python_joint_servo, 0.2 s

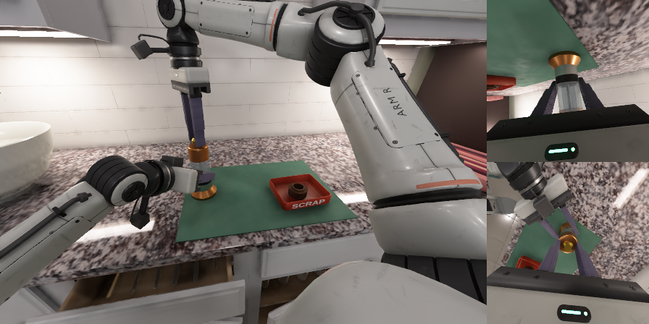R joints 138 31 -128 63 129 -101 124, 521 -289 183, 0 0 -100, 98 -20 0, 38. L joints 77 -6 -71 78 54 -49 21, 522 -290 69, 39 -78 -50, 89 45 0, 52. Torso joints 269. Base. Head -46 29. Camera 133 -65 350, 61 -63 -48, -72 -70 0
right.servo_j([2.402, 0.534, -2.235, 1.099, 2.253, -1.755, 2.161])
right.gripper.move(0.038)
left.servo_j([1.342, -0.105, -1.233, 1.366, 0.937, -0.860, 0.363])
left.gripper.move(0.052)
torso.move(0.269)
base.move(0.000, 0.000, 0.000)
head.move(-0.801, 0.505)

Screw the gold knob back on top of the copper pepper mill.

right.servo_j([2.374, 0.551, -2.174, 1.097, 2.209, -1.777, 1.750])
left.servo_j([1.342, -0.106, -1.233, 1.362, 0.941, -0.860, 0.361])
left.gripper.move(0.040)
